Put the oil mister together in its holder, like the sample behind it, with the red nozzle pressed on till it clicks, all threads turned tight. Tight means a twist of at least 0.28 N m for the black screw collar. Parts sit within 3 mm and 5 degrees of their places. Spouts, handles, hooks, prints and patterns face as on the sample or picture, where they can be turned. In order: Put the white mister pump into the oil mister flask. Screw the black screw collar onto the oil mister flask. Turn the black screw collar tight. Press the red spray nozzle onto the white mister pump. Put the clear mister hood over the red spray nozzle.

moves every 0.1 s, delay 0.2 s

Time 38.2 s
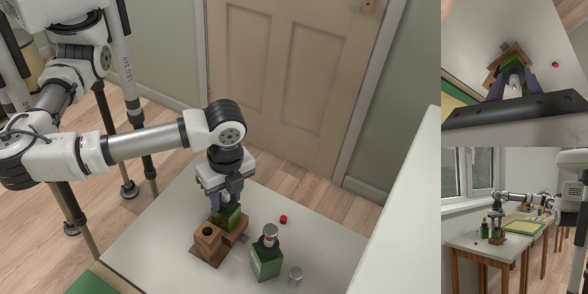C546 R501669367500600500595500531040e412619358

R500501500500556500500
R500501500500556500500e497498500
R500501500500556499500
R500501500500558499500
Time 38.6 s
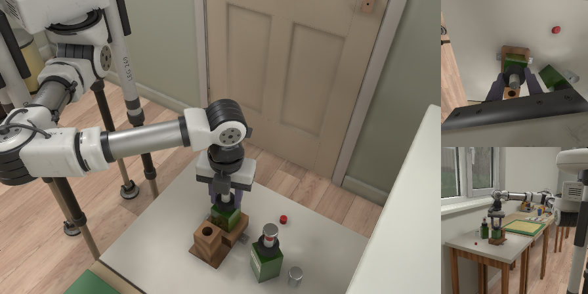C546 R501669367500600500590500457041e412616358

R499501500500559500500
R499501500500559500500
R499501500500560500500
R499501500500560499500
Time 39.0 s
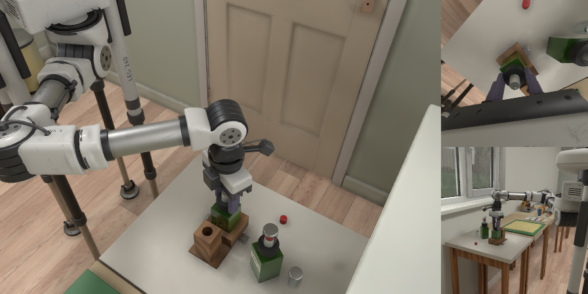C546 R501669367500600500537500407042e412614359

R500500500500559499500
R500501500500560500500
R500501500500560500500
R500501500501559500500e500492502
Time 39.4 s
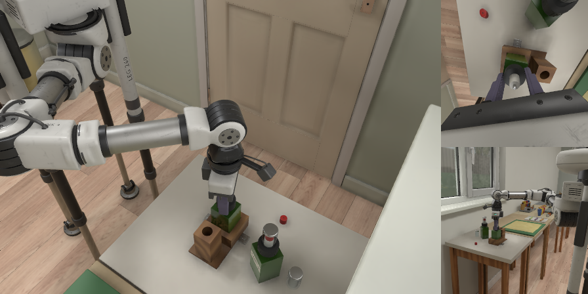C546 R501669367500600500461500408040e411610359

R500501500501559500500
R500501500501559500500
R499501500500560500500e499491502
R500501500500560500500
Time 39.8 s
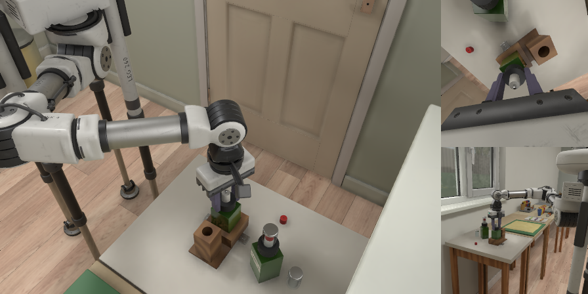C546 R501670367500600500408500460041e411606360

R500501500501547500500
R500501499501527500500
hold
hold
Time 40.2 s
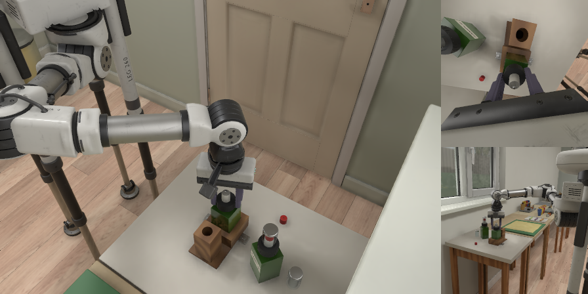C546 R501670367500600500404500527041e412603361

hold
R499501499500502500512
hold
hold
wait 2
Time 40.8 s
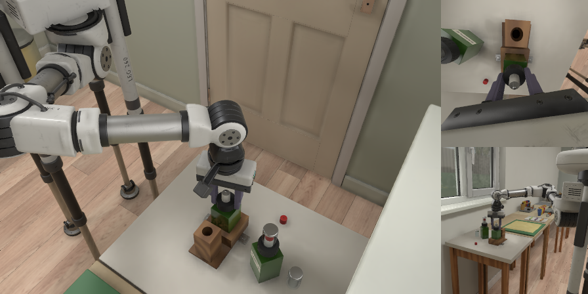C546 R501670367500600500404500530040e411603361

hold
R501494501
R500486501
R502474500497498499500
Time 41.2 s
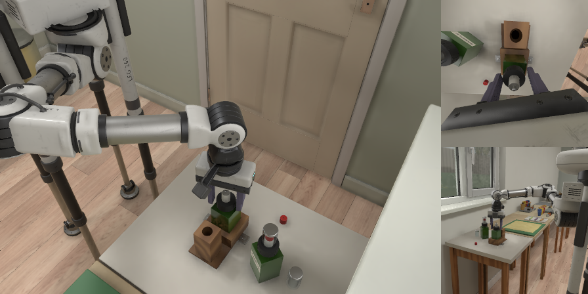C546 R501669367500600500405500531052e411603361

R504463499493495498500
R511461500489492497500e505484505
R520470503486490496500e514495501
R531489505483488496483e526499500
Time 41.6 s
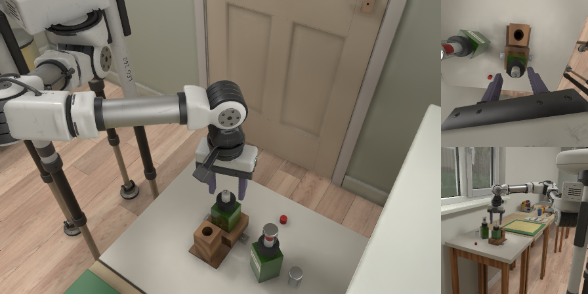C546 R502656367502600492403504525052e412596363

R541508506479486497500e537500501
R545523506476485497500e545511500
R546530507475484498500e549514502
R542535507474484499500e549510506
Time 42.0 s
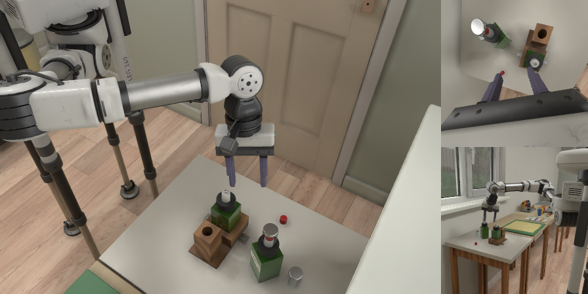C546 R515656368508595470401511508045e420596363

R537538505473485500500
R529541504474487501500
R521542501476488502500
R513537500481491502500
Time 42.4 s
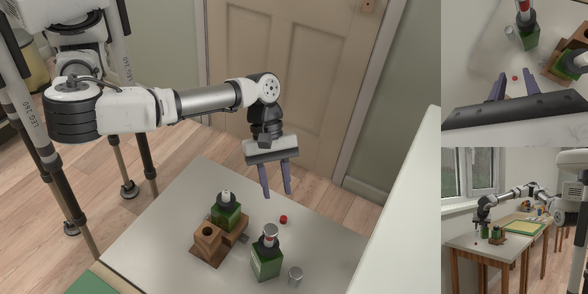C546 R532671370518577439402508481035e444601366

R507529499487494502500
R503520499492497501500
R500513500
R500507500
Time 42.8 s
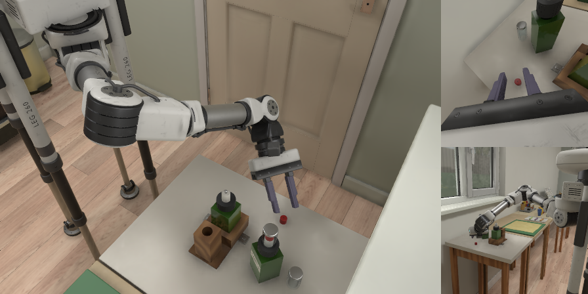C546 R536684370523564426404500471035e455607369

hold
R500501500500500500500
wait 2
R500507500
R500513499
